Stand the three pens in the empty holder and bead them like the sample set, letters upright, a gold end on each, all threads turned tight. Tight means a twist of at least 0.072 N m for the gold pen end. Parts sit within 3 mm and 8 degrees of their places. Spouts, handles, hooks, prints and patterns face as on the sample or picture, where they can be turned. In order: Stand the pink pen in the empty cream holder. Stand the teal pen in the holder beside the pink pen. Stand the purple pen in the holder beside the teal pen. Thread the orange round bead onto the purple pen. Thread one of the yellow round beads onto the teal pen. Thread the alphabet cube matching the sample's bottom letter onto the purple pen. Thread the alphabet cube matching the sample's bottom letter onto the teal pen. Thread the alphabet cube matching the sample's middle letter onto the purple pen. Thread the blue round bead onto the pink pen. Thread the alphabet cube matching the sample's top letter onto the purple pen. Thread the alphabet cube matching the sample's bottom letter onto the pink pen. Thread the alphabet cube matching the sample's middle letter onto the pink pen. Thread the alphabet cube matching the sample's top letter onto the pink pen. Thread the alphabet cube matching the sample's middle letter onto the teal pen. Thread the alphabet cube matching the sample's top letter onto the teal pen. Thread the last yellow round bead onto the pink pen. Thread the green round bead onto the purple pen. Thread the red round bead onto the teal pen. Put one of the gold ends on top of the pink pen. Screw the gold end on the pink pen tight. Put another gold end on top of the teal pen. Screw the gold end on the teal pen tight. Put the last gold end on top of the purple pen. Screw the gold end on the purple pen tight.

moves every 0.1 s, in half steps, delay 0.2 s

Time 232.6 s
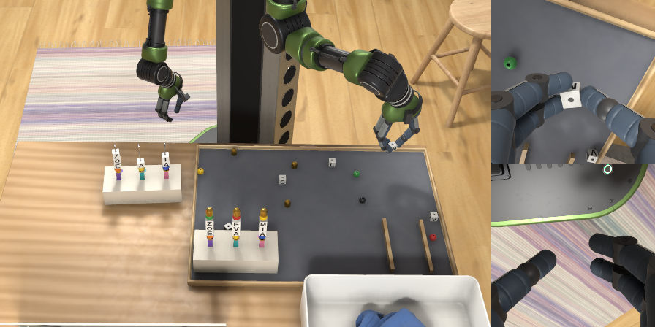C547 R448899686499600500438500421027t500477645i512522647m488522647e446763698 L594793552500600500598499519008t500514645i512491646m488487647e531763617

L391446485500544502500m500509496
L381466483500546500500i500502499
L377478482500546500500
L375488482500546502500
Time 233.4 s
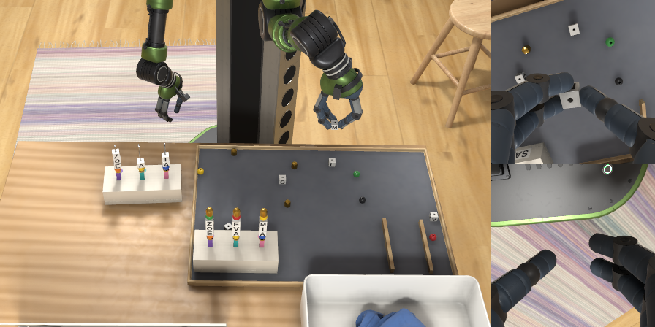C547 R448899686499600500438500421027t500477645i512522647m488522647e446763698 L555774547501600500593499463007t500513645i512492645m488487647e528763627

L373494482499544504500
L373494482500546502500
L373494482502546502500
L373494480502546502500
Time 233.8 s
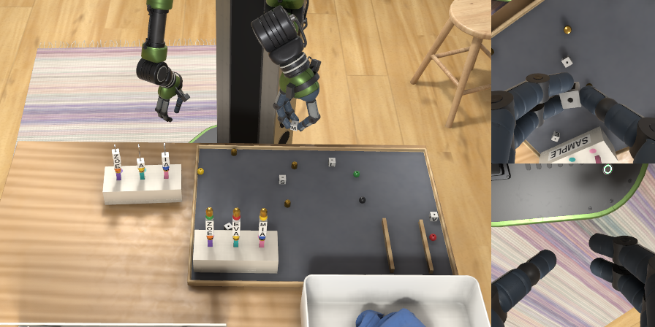C547 R448899686499600500438500421027t500477645i512522647m488522647e446763698 L533772544501600500579499439007t500513645i512492645m488487647e531763627

L373494480500544502500
L373494480500544502500
L373494480500544502500
L373494480500544502500
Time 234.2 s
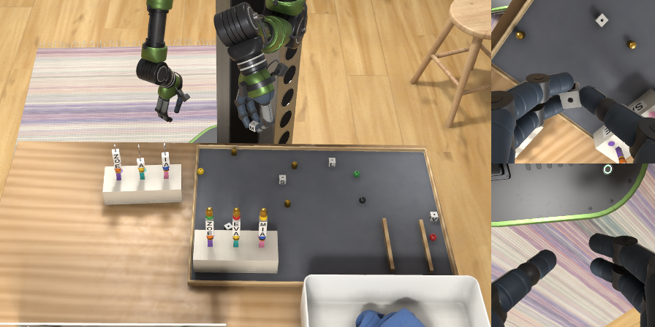C547 R448899686499600500438500421027t500477645i512522647m488522647e446763698 L510771540501600500558499419007t500513645i512492645m488487647e530763620

L373494482500546502500
L373494482500546502500
L373492482500544502500
L379496481500542502500
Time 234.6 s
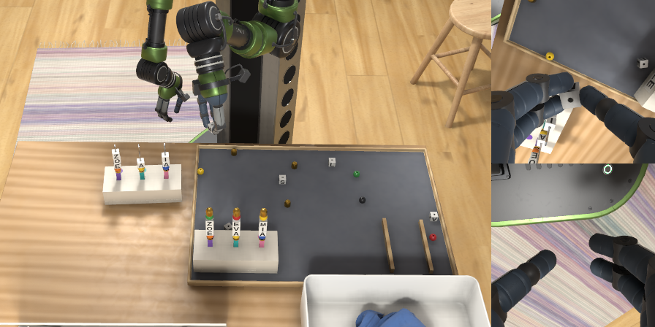C547 R448899686499600500438500421027t500477645i512522647m488522647e446763698 L487769537501600500533499406007t500513645i512492645m488487647e523763611

L389502485502540502500
L422518490500532502500
L456528495499524504500
L484526499
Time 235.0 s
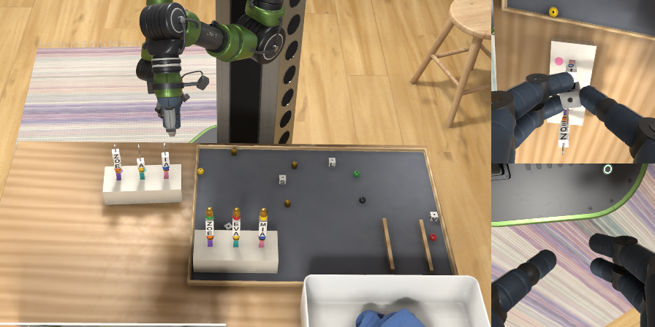C547 R448899686499600500438500421027t500477645i512522647m488522647e446763698 L464768534501600500506500400007t500513645i512492645m488487647e514760603

hold
Lt500494498i500501500m500510496
L502502500500500500500
hold
